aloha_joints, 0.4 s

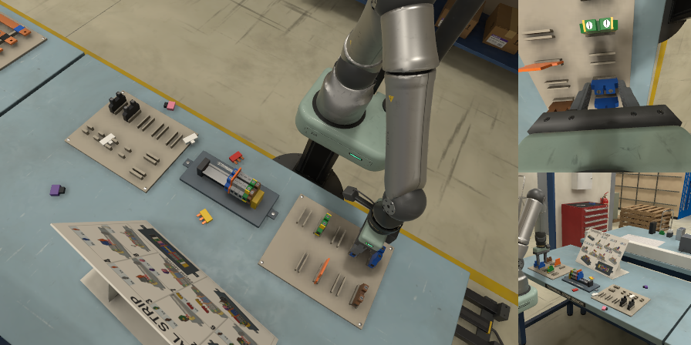R joints -3 27 34 123 -24 37 -37, 395 220 53, 0 0 -100, -100 0 0, 50. Torso joints 473. Base. Camera 816 75 840, -48 -17 -86, -51 85 12
[-0.055, 0.464, 0.588, 2.139, -0.421, 0.654, -0.638, 0.45, 0.473, 0.000, 0.000, 0.000]

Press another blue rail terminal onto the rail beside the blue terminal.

[-0.058, 0.467, 0.584, 2.140, -0.425, 0.650, -0.634, 0.09, 0.473, 0.000, 0.000, 0.000]
